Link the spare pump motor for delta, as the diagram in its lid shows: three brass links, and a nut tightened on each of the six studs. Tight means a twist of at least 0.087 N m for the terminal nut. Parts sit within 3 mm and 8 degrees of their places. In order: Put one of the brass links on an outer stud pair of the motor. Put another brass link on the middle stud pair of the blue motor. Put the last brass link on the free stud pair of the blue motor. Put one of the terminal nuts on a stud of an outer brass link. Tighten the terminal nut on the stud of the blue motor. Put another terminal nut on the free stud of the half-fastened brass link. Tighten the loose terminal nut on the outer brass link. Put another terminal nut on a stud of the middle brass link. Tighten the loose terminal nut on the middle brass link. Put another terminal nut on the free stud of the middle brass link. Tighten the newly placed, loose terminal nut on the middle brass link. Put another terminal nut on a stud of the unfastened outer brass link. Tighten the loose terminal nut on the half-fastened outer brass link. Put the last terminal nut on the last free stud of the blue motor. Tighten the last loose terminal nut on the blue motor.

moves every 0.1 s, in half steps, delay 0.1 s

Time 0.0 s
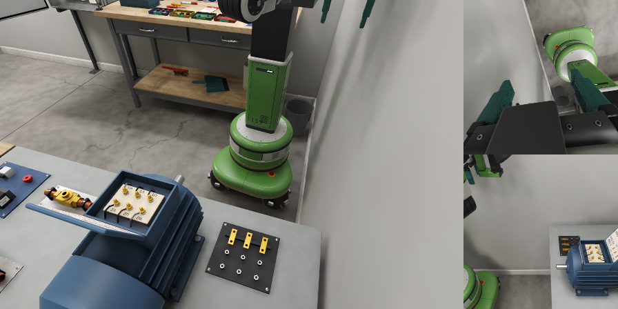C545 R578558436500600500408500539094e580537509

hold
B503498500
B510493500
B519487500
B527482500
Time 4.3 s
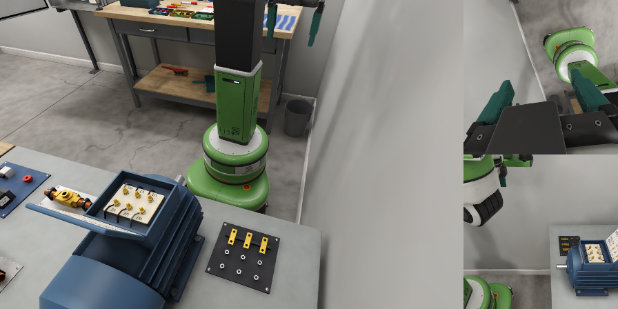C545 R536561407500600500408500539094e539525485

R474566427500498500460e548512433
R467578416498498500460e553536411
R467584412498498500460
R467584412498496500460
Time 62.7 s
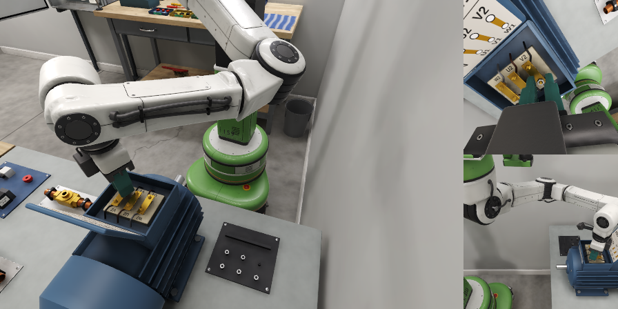C545 R444604325500600500415500553016e519558358

R500500502500382498500
R498500502500380500500e485538511
R500498500500380500500
R500498500500382500500
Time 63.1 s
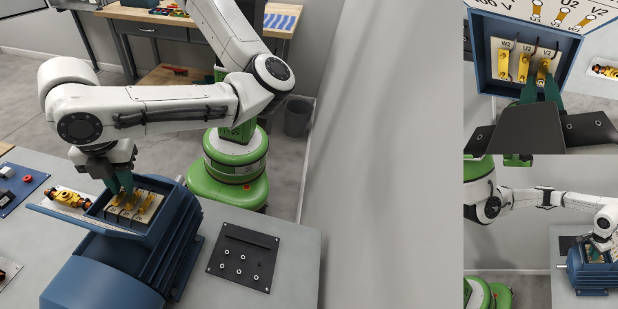C545 R444604325500600500409500458016e515566361

R500500500500382500500e479542515
R500500500500382500500
R500500500500382500500e477538515
R498500500500396500500e484522509
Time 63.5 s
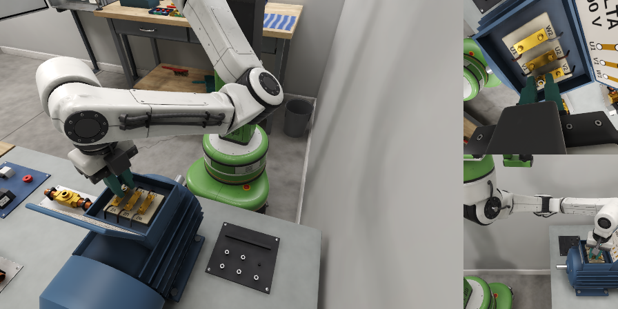C545 R444604325500600500463500407016e511575364

R500500500498438498500
hold
R500500500500498500500
R500498500
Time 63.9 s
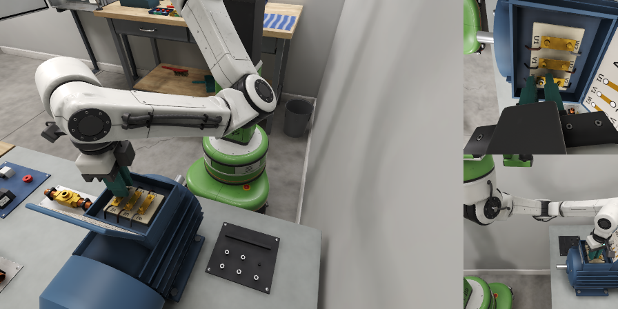C545 R444605325500600500500500400016e510576365

R500498500500500500484
hold
hold
hold
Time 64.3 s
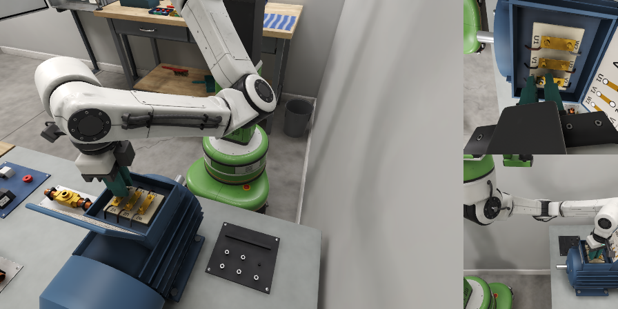C545 R444604325500600500500500400010e510576365

hold
hold
R500500500500514500500e512482493
R498500500500554500500e541432474
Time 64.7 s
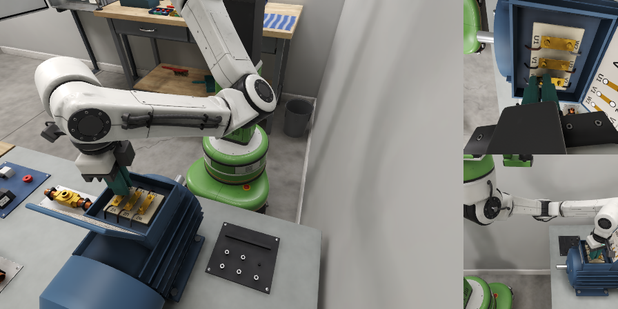C545 R444604325500600500492500400009e511575364

R498500500500590500500e558382457
R500500500500606500500e546382459
R500498500500610500500
R500498500500610500500e511452485
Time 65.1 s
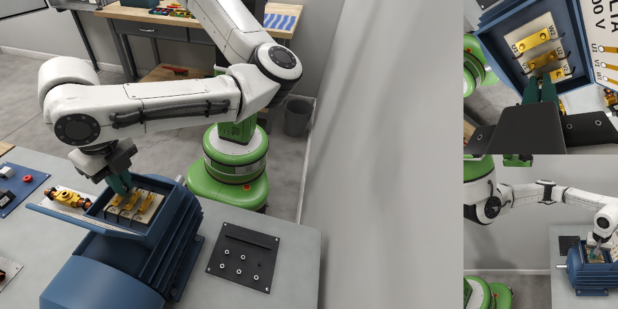C545 R444604325500600500432500427009e519554357

R500498500500610500500
R500498500500610500500
R500498500500610500500e506468492
R500498500500608500500
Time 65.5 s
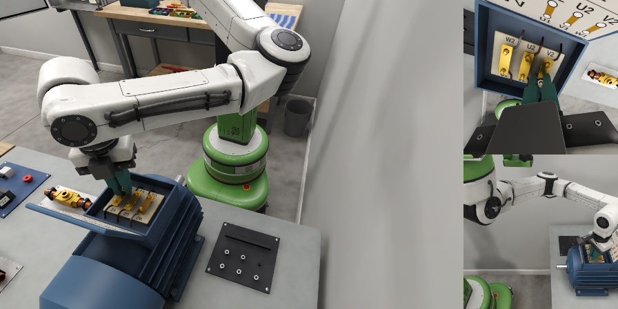C545 R444604325500600500400500499009e521547355

R500498500500608500500e504468492
R500498500500610500500
R500498500500610500500
R500498500500610500500
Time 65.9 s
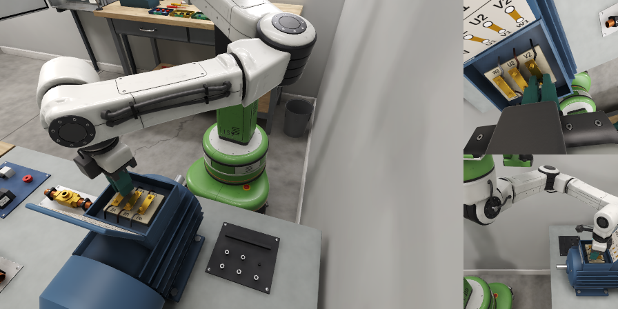C545 R444604325500600500430500571009e521542354

R500498500500608500500
R500498500500608500500
R500498500500610500500
R500498500500610500500
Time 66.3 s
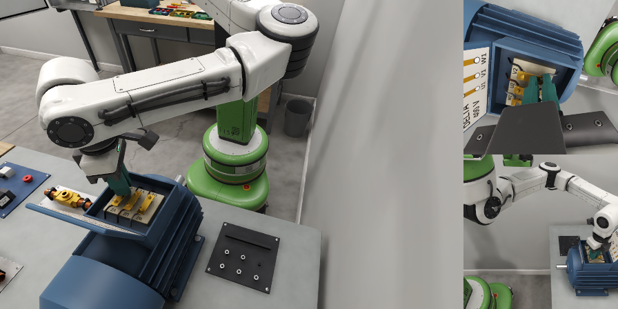C545 R444605325500600500512500599009e521539353

R500498500500610500500e502480496
R500498500500610500500
R500498500500604500500e502478496
R500498500500592500500
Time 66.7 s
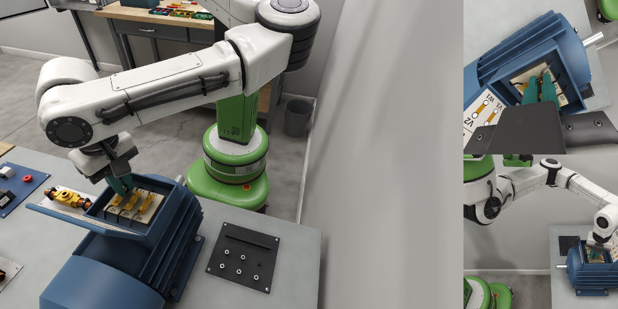C545 R444605325500600500572500569009e521535352

R500498500500578500500e502504502
R500498500500564500500e502522506
R500498502500548500500
R500498502500526500500
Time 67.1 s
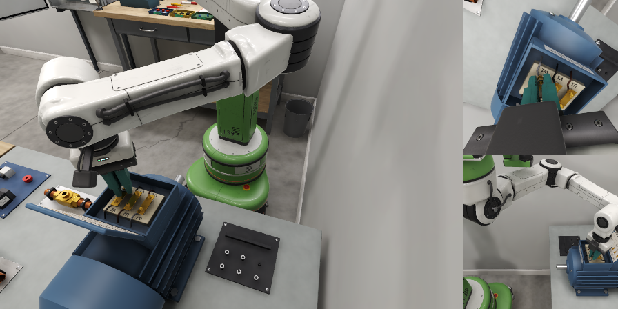C545 R444604325500600500597500526010e521536352

hold
R500498500
hold
R500498500500500500510
R500498500500500500508
hold
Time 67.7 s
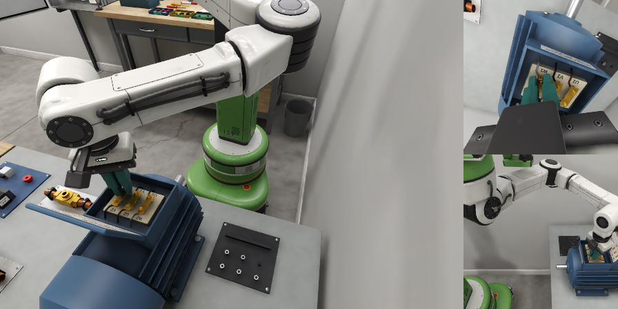C545 R444604325500600500597500525010e521536352

hold
hold
hold
R500496500
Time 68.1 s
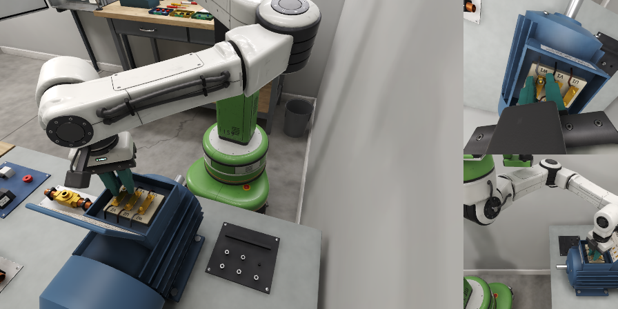C545 R444604325500600500597500525018e521536352

R500484502
R508470500500498500500
R529460490500490500500e521490515
R557460481500478500500
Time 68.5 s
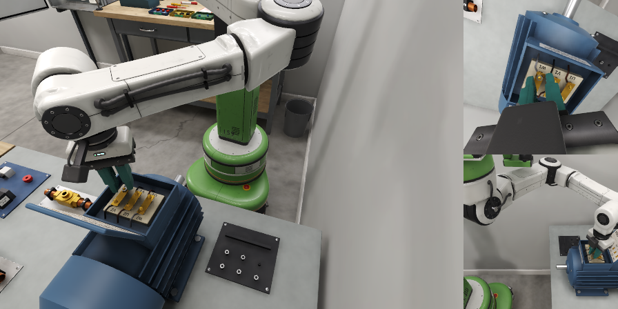C545 R446599324500600500596500527018e523534354

R588472471500462500500
R610486464500448500500e560510559
R620502459500434500500
R620518459500420500500
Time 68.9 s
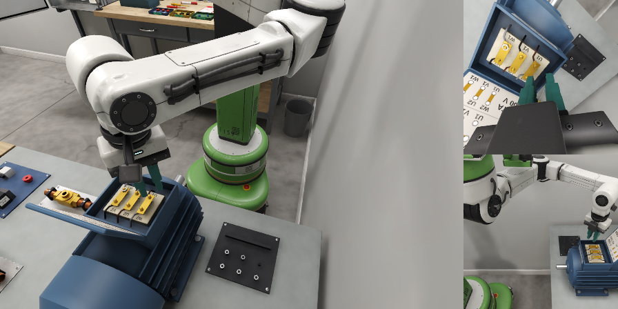C545 R468595317500600500580500560018e535536365

R618534459500404500500
R614546461500392500500e527528545
R608560464500386498500e516534535
R600574466500384498500e508544530
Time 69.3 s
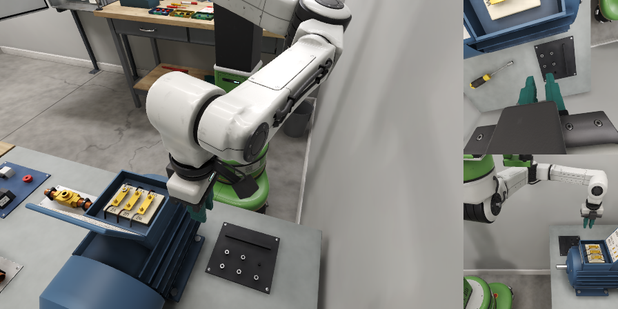C545 R495607307500600500505500600018e541542375

R588590471500384498500e497556524
R577602475500386498500e489560519
R563612478498394500500e481564511
R551618483498406500500
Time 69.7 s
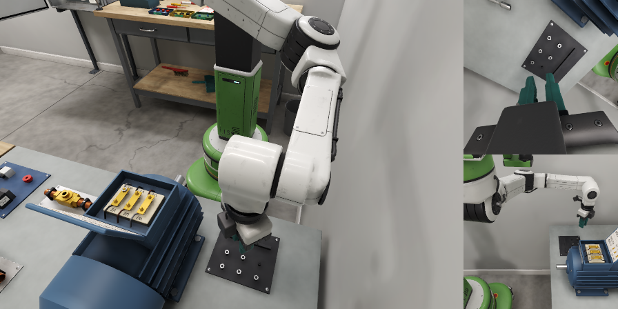C545 R511629302499600500431499572018e539555379

R537620488500422498500
R523618491500436498500
R512606493498450498500
R506588496498466498500
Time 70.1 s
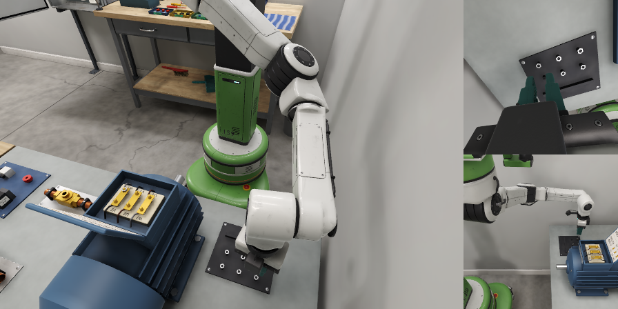C545 R516651301500600500408500538018e531568378

R500564498500482500500e473522490
R498544498500492500500
R498528500
R498516500
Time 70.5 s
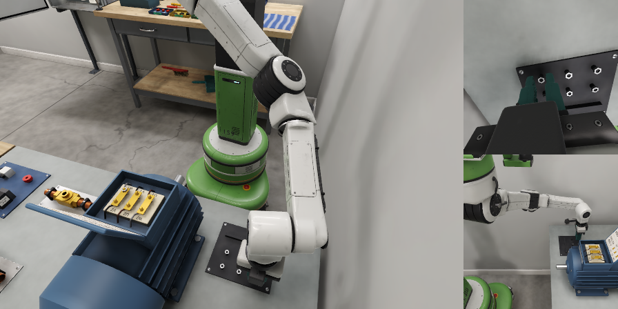C545 R516662300500600501404500529018e526572376

R500506500
hold
hold
R498498500500500500482
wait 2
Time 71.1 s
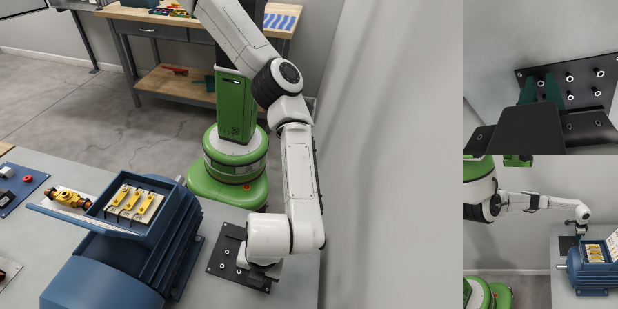C545 R516663300500600500404500530018e526572376

hold
hold
hold
hold
